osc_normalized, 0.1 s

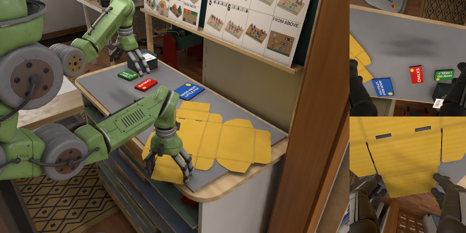R 391 -81 22, 2 -2 -100, 70 -72 2, 110, tips 19 -64 147, 18 63 147, -18 63 147, -18 -59 147. L 429 412 156, 0 0 -100, -34 94 0, 126, tips 18 101 127, 18 -102 129, -18 -102 129, -18 102 129. Base. Camera 131 -751 718, 32 76 -56, 91 -41 -2

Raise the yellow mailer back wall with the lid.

[-0.019, 0.089, 0.002, 0.002, 0.000, -0.102, -0.42, 0.000, 0.000, 0.000, 0.000, 0.008, -0.002, 0.000, 0.006, -0.001, 0.000, 0.000, 0.000, 0.001, -0.002, 0.000, 0.000, 0.000, 0.000, -1.00, 0.000, 0.000, 0.000, 0.000, 0.000, 0.000, 0.000, 0.000, 0.000, 0.000, 0.000, 0.000, 0.000, 0.000, 0.000]
